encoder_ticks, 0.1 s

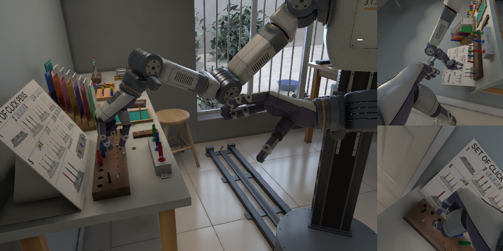R joints 24 38 20 79 15 -79 15, 548 -636 131, 0 -2 -100, 75 -66 1, 5, tips 15 32 124, 16 62 125, 7 43 74, -10 41 66, -22 39 60. L joints 53 -6 -61 63 108 -32 -110, 563 -299 208, 48 -71 -52, 51 71 -49, 96, tips 15 12 123, 21 -106 124, 4 -106 125, -13 -107 122, -28 -104 102. Torso joints 717. Base. Camera 1085 -207 453, -85 -35 -39, -36 93 -4
2323,2483,2275,2944,2216,1149,2213,5,15,32,124,16,62,125,7,43,74,-10,41,66,-22,39,60,2656,1977,1349,2765,3274,1681,796,96,15,12,123,21,-106,124,4,-106,125,-13,-107,122,-28,-104,102,717,0,0,2048

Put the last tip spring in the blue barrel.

2332,2452,2265,2881,2154,1198,2283,5,15,32,124,15,61,125,7,43,74,-10,41,66,-21,39,60,2656,1978,1349,2765,3274,1681,796,96,15,12,123,21,-106,124,4,-106,125,-13,-107,122,-28,-104,102,717,0,0,2048
